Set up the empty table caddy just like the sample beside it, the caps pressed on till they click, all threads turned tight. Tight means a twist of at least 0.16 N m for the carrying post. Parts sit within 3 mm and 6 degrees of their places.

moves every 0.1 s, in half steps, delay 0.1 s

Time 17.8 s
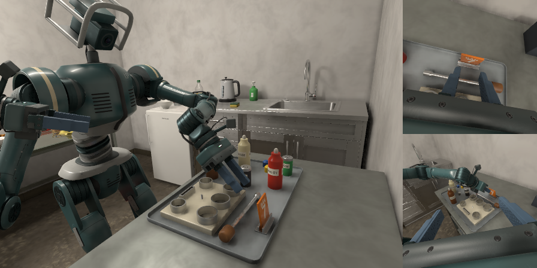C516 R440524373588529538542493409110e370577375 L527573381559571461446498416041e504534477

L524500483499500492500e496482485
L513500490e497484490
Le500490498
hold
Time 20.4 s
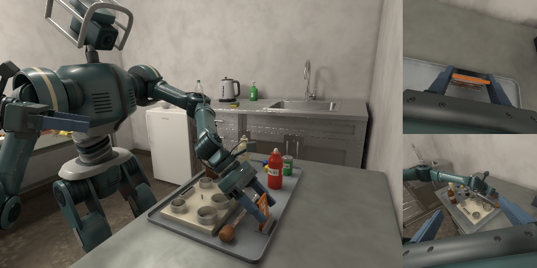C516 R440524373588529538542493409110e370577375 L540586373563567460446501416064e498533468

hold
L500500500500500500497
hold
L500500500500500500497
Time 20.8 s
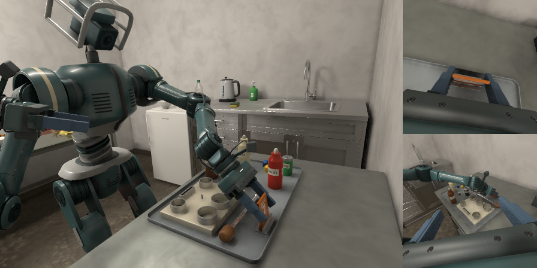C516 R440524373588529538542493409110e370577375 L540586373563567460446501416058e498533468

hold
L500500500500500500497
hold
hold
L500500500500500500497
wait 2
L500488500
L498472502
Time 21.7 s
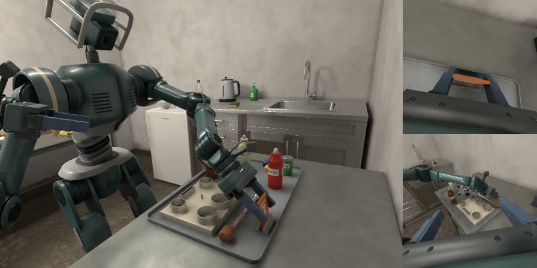C516 R440524373588529538542493409110e370577375 L540585373563567460446501416056e498533468

L493448505
L482436512500500502500
L456448530499500506500
L427474551501500508500
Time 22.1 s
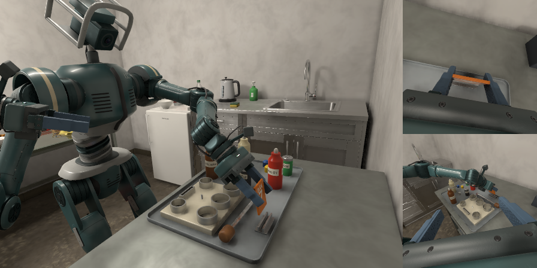C516 R440524373588529538542493409110e370577375 L535574376561568460446500416056e503528472

L411490561501500510500
L409494561501500510500
L409498563503500510500
L407500562503500510500
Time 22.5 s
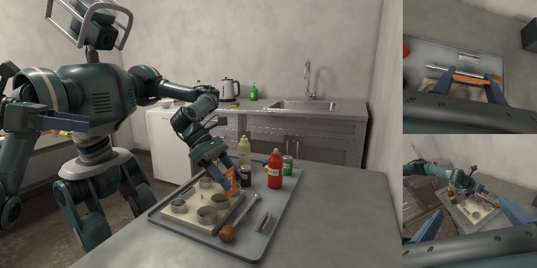C516 R440524373588529538542493410110e370577375 L519572387557572460446496416056e508528480

L407502562503500510500e509504521
L409504561503500510500e506508517
L416510557503500510500e502512512
L427516551501500510500e499516508
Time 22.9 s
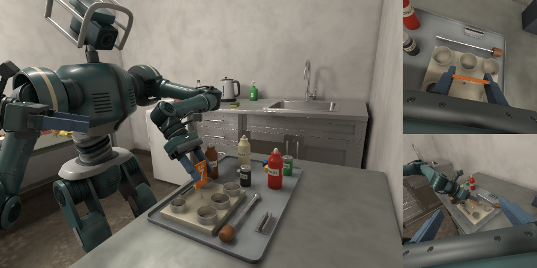C516 R440524373588529538542493410110e370577375 L499572400552576461446494416056e510529485

L451522534501498508500
L474524517
L489518505
L496508499
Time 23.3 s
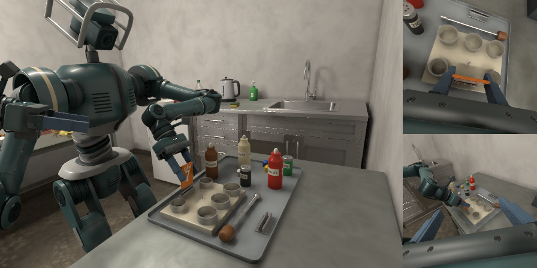C516 R440524373588529538542493409110e370577375 L490576406549578461447492416056e510533487

hold
hold
L500504498
L501508496
hold
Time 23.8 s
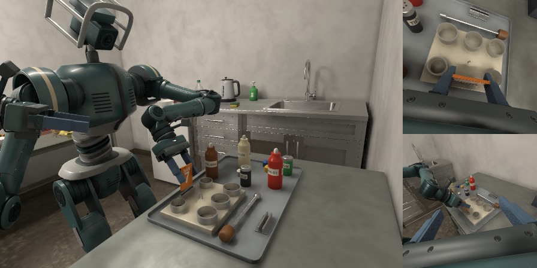C516 R440524373588529538542493409110e370577375 L490577405549578461447492416056e509533486

hold
hold
L502506502
L502512502
L502510502
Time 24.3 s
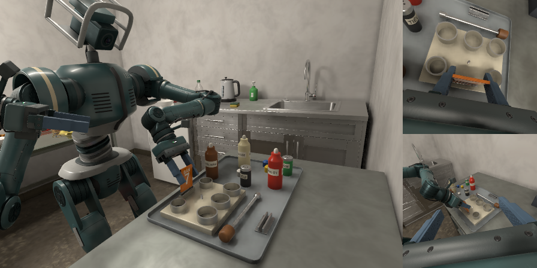C516 R440524373588529538542493409110e370577375 L491579406549578461447492416056e509534487

L502504502502500498500
L500504500509500493500
L498508498513500492500
L498516498511500493500
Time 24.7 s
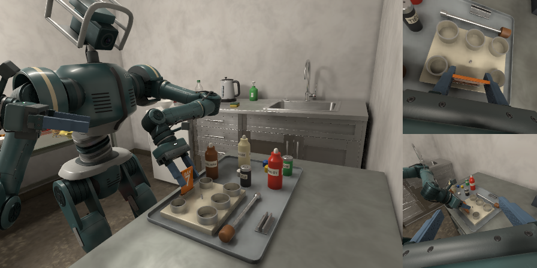C516 R440524373588529538542493409110e370577375 L491580406550578463447495416056e509534485

L498520498
L500516500
L500506500
hold
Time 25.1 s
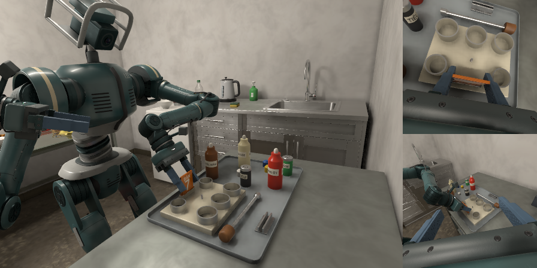C516 R440524373588529538542493409110e370577375 L490583405553579467446501416056e507535483

hold
L500502500500500500513
hold
hold
hold
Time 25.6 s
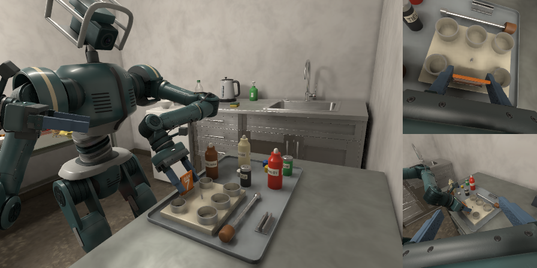C516 R440524373588529538542493409110e370577375 L490583405553579467446501416068e507535483

hold
hold
L496494501
L491482505
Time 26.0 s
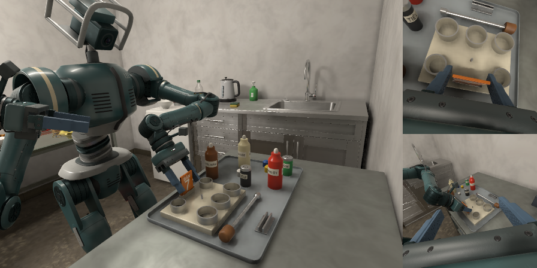C516 R440524373588529538542493409110e370577375 L490583405553579467446501416069e507535483

L485464510
L476448515e507458491
L485438520502504500500e514436498
L507434523502508500500
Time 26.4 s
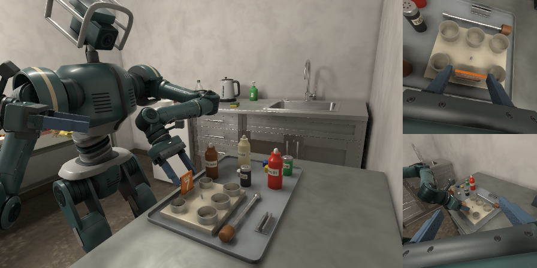C516 R440524373588529538542493409110e370577375 L487575408552578467446500416069e509527482

L541448528502514502500
L574470534502520502500
L596488537504524503500
L602496538502526502500
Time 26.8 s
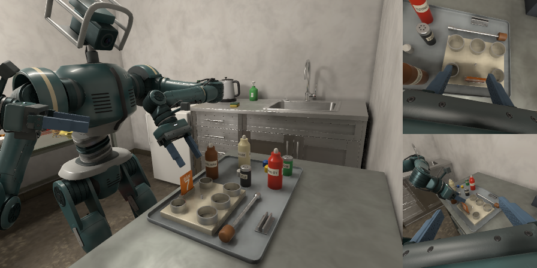C516 R440524373588529538542493409110e370577375 L495566413548579463438501421069e514522493

L602498540502526502500
L601500542502526502500
L600506539504524503500
L596518537504524503500
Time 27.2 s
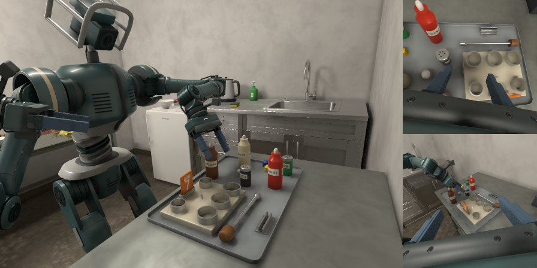C516 R440524373588529538542493409110e370577375 L519565423538581455423501436069e518520521

L577532530502522502500
L550544521500516500500
L523544511502510500500
L508526503
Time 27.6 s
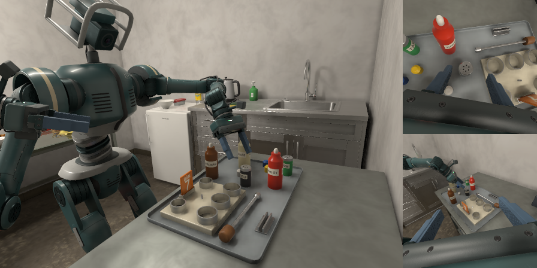C516 R440524373588529538542493409110e370577375 L533573428530582452415500447069e516522530

L502510500500500500500
hold
hold
hold
